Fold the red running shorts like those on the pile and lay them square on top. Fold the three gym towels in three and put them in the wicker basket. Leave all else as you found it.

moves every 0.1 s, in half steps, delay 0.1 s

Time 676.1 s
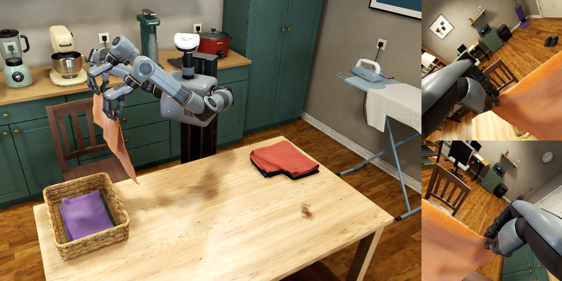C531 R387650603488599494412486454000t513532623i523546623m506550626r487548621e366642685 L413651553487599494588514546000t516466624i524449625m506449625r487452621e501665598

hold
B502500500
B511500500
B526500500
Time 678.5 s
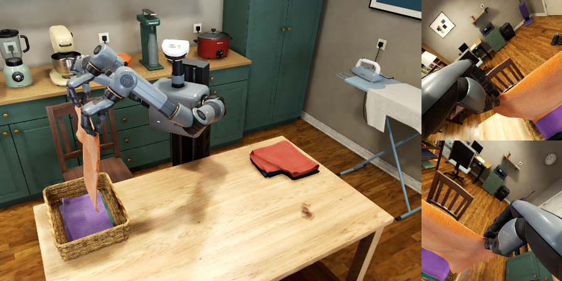C531 R376650573488599494412486454000t513532623i523546623m506550626r487548621e354642656 L402651524487599494588514546000t516466624i524449625m506449625r487452621e490665570

hold
hold
hold
hold
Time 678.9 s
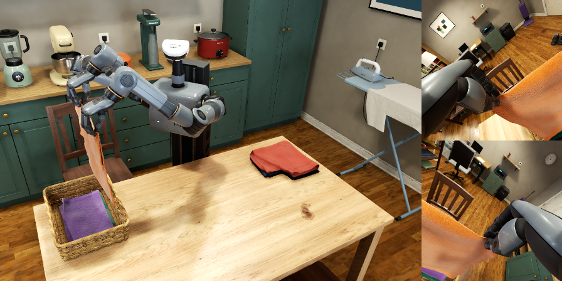C531 R376650573488599494412486454000t513532623i523546623m506550626r487548621e354642656 L402651524487599494588514546000t516466624i524449625m506449625r487452621e490665570

hold
hold
hold
hold
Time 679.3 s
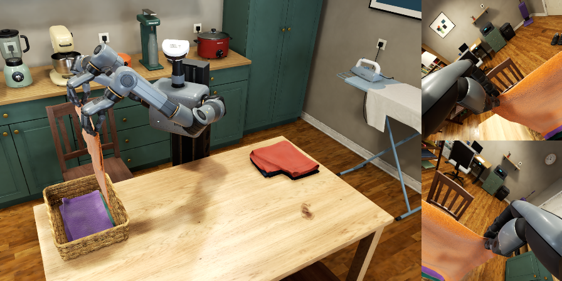C531 R376650574488599494412486454000t513532623i523546623m506550626r487548621e354642656 L402651524487599494588514546000t516466624i524449625m506449625r487452621e490665570

hold
hold
hold
hold
